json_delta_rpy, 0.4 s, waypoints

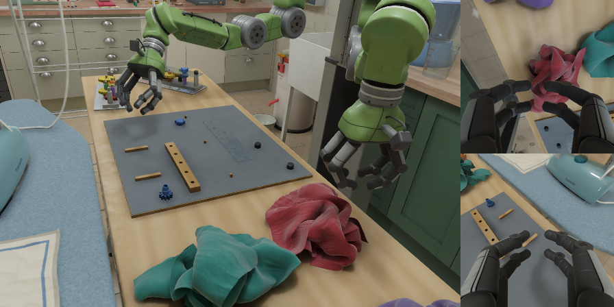R 662 44 113, 46 53 -71, 75 -66 0, 23, tips 18 -19 147, 18 20 147, -18 19 147, -18 -19 147. L 378 535 124, 0 0 -100, 95 -32 0, 17, tips 18 16 131, 18 -16 131, -18 -16 130, -18 16 130. Base. Camera 787 893 454, -37 -79 -49, -91 40 4

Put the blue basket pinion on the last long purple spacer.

{"right": {"position": {"x": -1.2, "y": 154.7, "z": -4.3}, "rotation": {"roll": 0.4, "pitch": -0.2, "yaw": -3.4}, "thumb": {"thumb_x": 0.0, "thumb_y": 0.4, "thumb_z": 0.2}, "index": {"index_x": 0.0, "index_y": 0.1, "index_z": 0.0}, "middle": {"middle_x": 0.0, "middle_y": 0.1, "middle_z": 0.1}, "ring": {"ring_x": 0.0, "ring_y": 0.2, "ring_z": 0.1}}, "left": {"position": {"x": 0.0, "y": -0.1, "z": 0.0}, "thumb": {"thumb_x": 0.0, "thumb_y": 0.0, "thumb_z": 0.1}, "index": {"index_x": 0.0, "index_y": 0.1, "index_z": 0.1}, "middle": {"middle_x": 0.0, "middle_y": -0.1, "middle_z": -0.1}, "ring": {"ring_x": 0.0, "ring_y": -0.2, "ring_z": -0.1}}, "base": {"forward": 0.1, "left": 0.0, "turn_left": 0.0}}
